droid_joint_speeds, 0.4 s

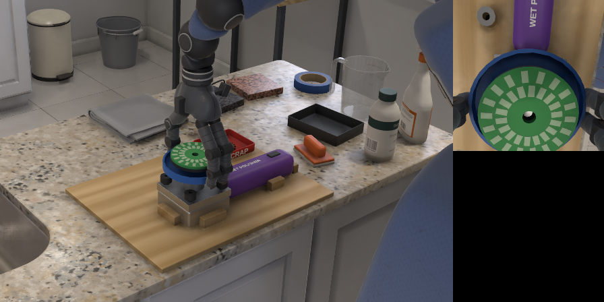R joints 136 15 -123 112 -55 34 6, 662 18 1039, 0 1 -100, -100 2 0, 124, tips 0 -75 177, 15 71 178, -15 71 178. Torso joints 568. Base. Camera -369 880 1784, 65 -60 -47, -66 -75 4

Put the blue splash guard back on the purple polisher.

[0.00, -0.01, -0.02, 0.02, 0.03, -0.02, 0.02, 0.28, 0.000, 0.000, 0.000, 0.000, 0.000, 0.000, 0.000, 0.000, 0.000, 0.000, 0.000, 0.000, 0.000]
